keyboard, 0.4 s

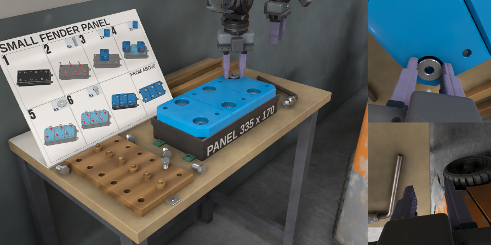R 298 399 1289, 0 100 0, 54 0 84, 40. L 136 434 1076, 0 100 1, -100 0 -4, 33. Base. Camera 511, -1 48 88, 100 1 0

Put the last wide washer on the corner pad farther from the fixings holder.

L> z15
